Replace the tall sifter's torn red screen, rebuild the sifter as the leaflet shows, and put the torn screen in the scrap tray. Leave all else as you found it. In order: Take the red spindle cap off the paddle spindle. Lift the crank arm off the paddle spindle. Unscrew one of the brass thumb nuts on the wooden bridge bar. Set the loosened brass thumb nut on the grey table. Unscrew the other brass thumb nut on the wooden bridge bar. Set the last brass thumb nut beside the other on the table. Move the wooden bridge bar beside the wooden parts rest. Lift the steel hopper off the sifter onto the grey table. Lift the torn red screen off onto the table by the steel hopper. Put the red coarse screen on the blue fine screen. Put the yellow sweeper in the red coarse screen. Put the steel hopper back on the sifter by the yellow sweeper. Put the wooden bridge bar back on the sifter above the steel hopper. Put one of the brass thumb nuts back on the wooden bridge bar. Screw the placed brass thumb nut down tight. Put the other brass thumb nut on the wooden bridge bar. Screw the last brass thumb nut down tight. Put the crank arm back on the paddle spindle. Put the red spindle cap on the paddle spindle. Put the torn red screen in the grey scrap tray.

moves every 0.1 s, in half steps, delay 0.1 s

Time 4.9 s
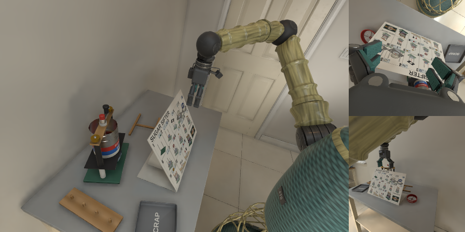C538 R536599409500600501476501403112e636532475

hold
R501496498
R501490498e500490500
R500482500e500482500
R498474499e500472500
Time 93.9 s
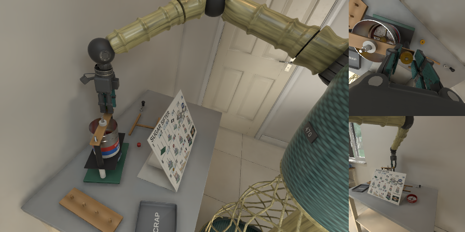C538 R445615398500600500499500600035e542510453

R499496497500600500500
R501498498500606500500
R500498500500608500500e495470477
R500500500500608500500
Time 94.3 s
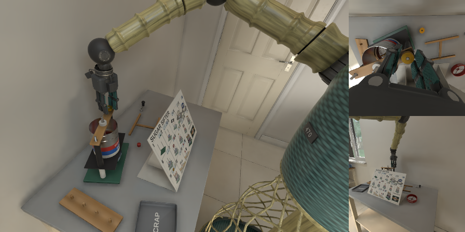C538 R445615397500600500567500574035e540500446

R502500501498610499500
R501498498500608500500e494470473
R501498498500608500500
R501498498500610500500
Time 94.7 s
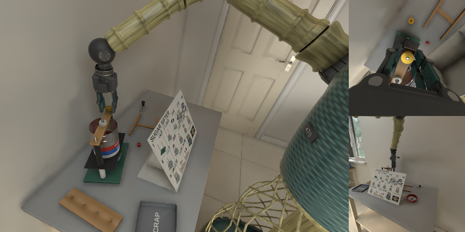C538 R445615398500600500600500502035e539493441

R500498500498612499500e492466461
R501498498499614497500
R502500501501614498500e491470457
R500498500500614500500
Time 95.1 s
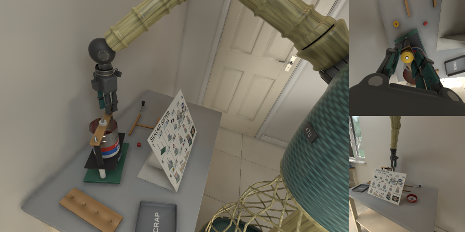C538 R445615398500600500567500426035e537486432

R501500498500616500500
R501498498501618498500
R501498498499620497500e489472439
R500500500500620500500
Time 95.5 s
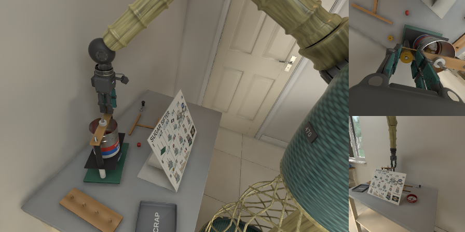C538 R446615398500600500486500401035e535479420

R499500502500620500500e490476435
R501500498500620500500
R501498498501618498500
R501498498501618498500
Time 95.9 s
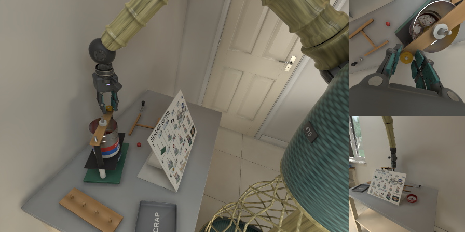C538 R446615398500600500414500450035e532473406

R500500500500620500500e492492434
R502500501500618500500
R502500501498616499487
R500498500500578500500
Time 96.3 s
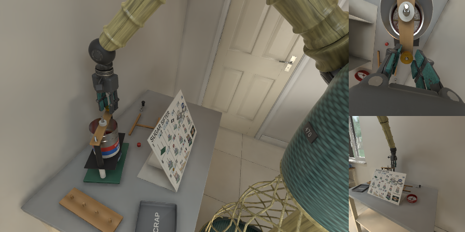C538 R446615398500600500403500526035e530471391

R501498498500530500500
hold
R500498500500496500500
R499498497500458500495
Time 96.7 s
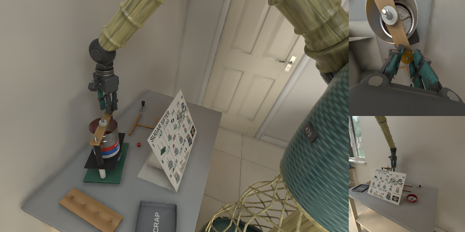C538 R446615398500600500418500558025e530471384

R499498497500412500500
R499498497500386500500e509502575
R498498499499378502500
R499498497499378502500
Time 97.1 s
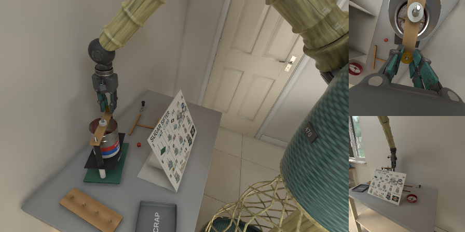C538 R446615398501600501400501497025e530472393

R499498497499380502500
R499498497497378501500e513520582
R499498497497378501500
R499498497499380502500
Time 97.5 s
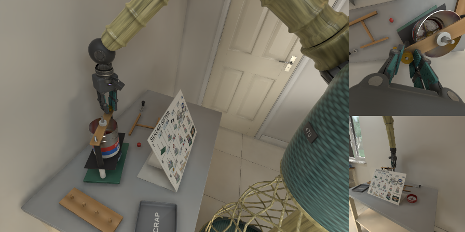C538 R446615398500600500441501420025e533474409

R499498497499380502500e511530575
R497498497497378501500
R499498497497378501500
R499498497499382502500
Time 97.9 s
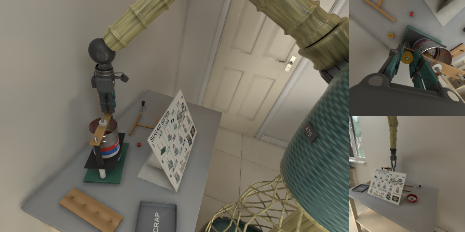C538 R446615398500600500515500401025e535480423

R497498497499384502500e509540556
R497498497499384502500
R499498497499386502500
R497498497499386502500e508540545
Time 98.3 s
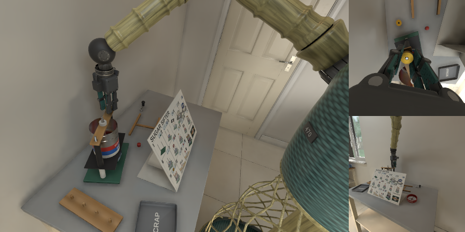C538 R446615398500600500590500457025e537487434

R497498497499390502500e511552554
R497498497497392501500
R498498499497390501500e508538534
R497498497499390502500
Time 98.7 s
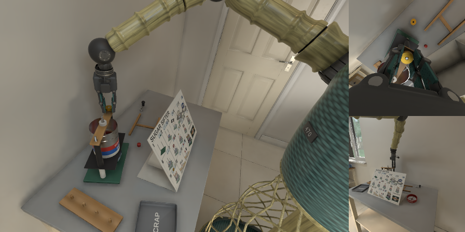C538 R446615398501600500593499537025e539496443

R497498497499392502500e506532525
R497498497499394502500
R497496497499396502500e509542530
R499496497499396502500e517576550
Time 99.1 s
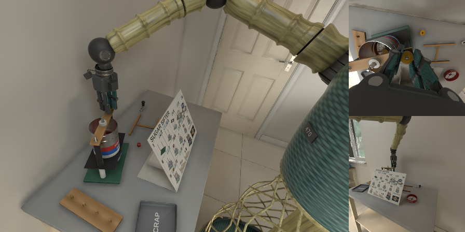C538 R446614398500600500538500593025e540502448

R498496499499422502500e515570543
R498498499499464502500
R499498497500492500500
hold
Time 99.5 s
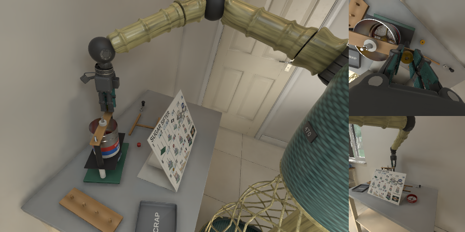C538 R445614398500600500494500600025e543513455

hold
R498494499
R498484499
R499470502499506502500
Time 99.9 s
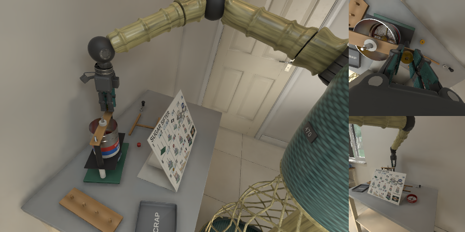C538 R445613398501600500494500600025e543513455

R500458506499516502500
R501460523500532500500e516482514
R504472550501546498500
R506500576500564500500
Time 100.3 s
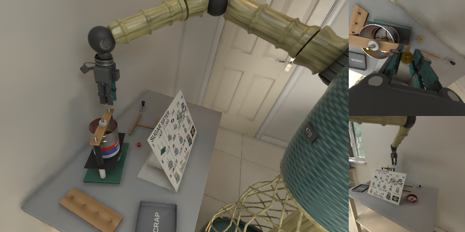C538 R446606401500600500510500599026e545509457

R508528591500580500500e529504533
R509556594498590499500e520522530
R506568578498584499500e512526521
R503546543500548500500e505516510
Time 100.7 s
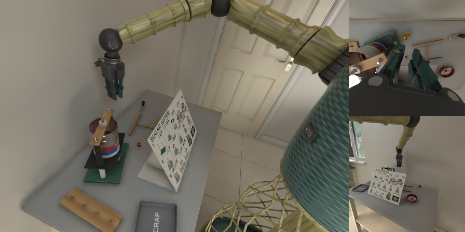C538 R447613420500600499565501576021e550510463

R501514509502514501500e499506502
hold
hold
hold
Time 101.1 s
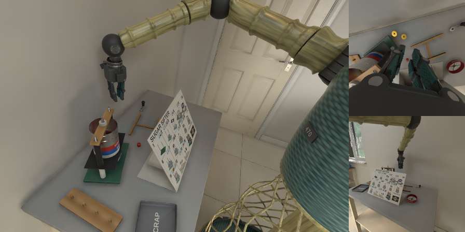C538 R447617423500600500575500566021e551512464

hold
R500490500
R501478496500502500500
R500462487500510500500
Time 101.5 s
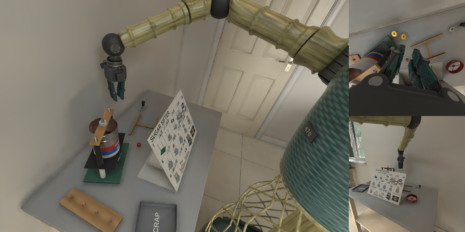C538 R447616424500600500575500566021e551512465

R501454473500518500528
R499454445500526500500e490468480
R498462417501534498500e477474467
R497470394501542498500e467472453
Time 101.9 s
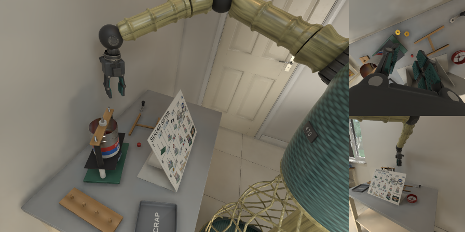C538 R447607415500600500584501554049e551506462

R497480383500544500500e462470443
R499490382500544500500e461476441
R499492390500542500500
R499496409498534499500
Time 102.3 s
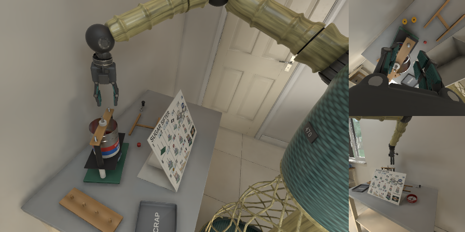C538 R447603391500600500597500524049e543500451

R499498428498528499500
R499500453500520500500
R501500471500510500500e491500484
R500500487498504499500
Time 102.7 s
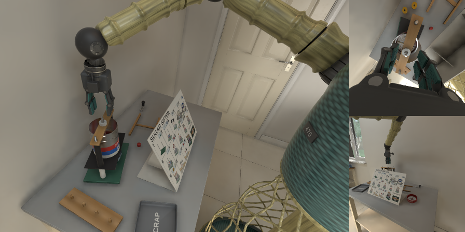C538 R446603377500600501600500505049e537496441

hold
R500498500500500500500
hold
R501502498
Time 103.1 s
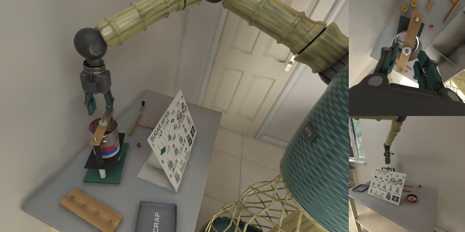C538 R446603376500600500600500504049e537497440

R501514498
R500530500
R500550500
R501564498e488534498
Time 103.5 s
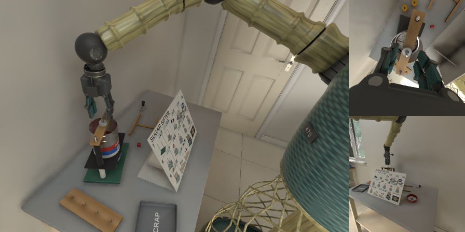C538 R446607376500600500600500504049e536498440

R501556498e489534501
R502540501
R500518500
hold
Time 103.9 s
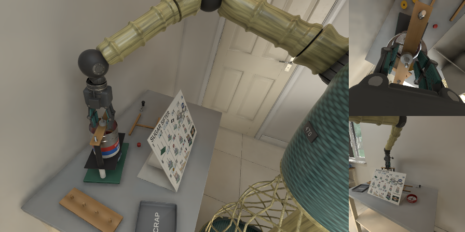C538 R447618376501600500600499504049e534505439

hold
R500500500500500500460
R502500501500500500460
R502500501500500500460
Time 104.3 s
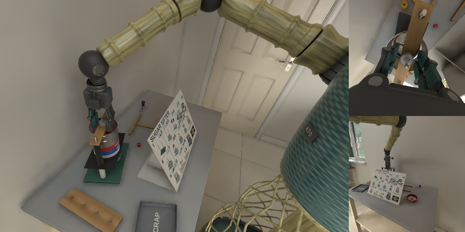C538 R446618376500600500600500504040e533505439

R500498500500500500468
hold
hold
hold
R501488498
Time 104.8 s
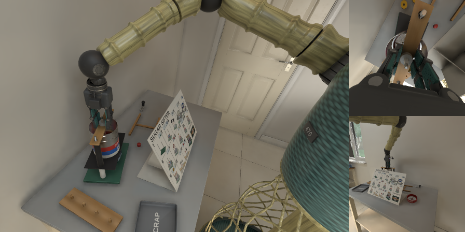C538 R446618376500600500600500504031e533505439

R501476498
R501458498
R500446500e513474506
R501438503500504500500e516470509
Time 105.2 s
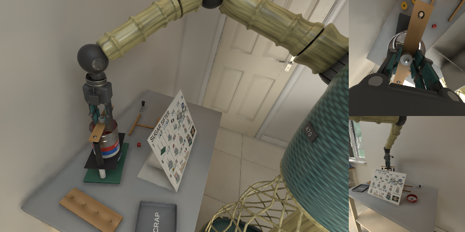C538 R446612376500600500600500504031e534502439

R504440506500508500500e518468510
R513440525500518500500e525462519
R525446551501530498500e540460537
R540460581500540500500e555464556
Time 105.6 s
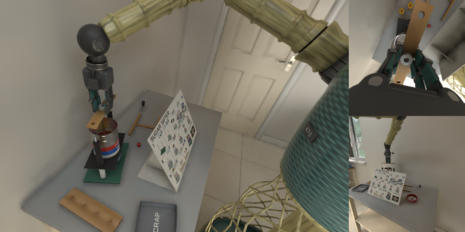C538 R448599380500600500600500494031e539495442

R552478604500546500500e566470568
R554502615499550497500e568484573
R554520615499550497500e566492568
R552540610501550498500e559502562
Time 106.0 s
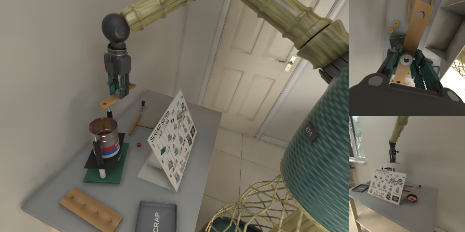C538 R459596402500600500592500460031e552488456

R551554606501550498500e553510556
R549568599501550498500e543518548
R544580590500550500500e533526540
R537592580502550501500e521534532
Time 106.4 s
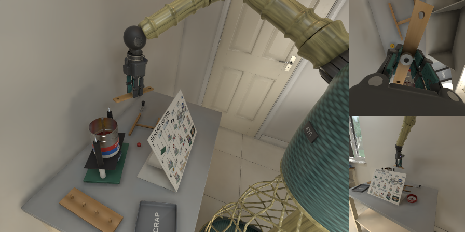C538 R470609425500600499570499429031e564491468

R534604570502552501500e509540524
R529612558500550500500e496544513
R524616548500550500500e484550505
R519622538500550500500e473556497
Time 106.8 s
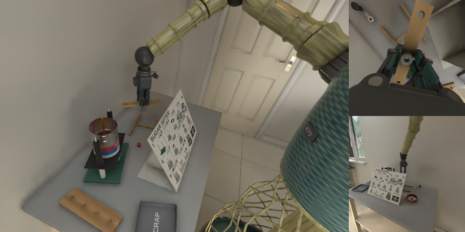C538 R477632439500600499539499408031e566499474

R514624528502550501500e470560494
R509620518502548501500e466564489
R505610510502544501500
R503590503499532502500
